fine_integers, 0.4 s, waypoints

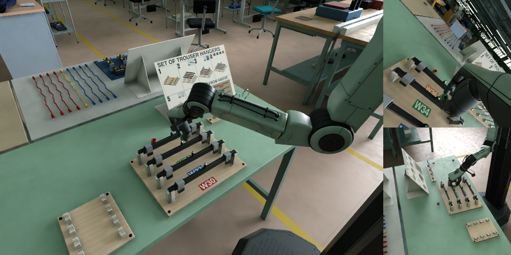R 570 91 133, -6 -16 -98, 95 -32 -1, 7, tips 20 37 148, 21 72 150, 8 54 76, -14 51 68. Base. Camera 177 621 709, 43 -64 -63, -82 -57 2
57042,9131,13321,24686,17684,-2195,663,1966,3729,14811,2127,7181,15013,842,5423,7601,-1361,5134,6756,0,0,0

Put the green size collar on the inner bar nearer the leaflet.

57408,9426,11961,24548,17729,-2047,0,2029,4628,14571,2316,6189,14711,837,5398,7621,-1359,5138,6750,4,0,0
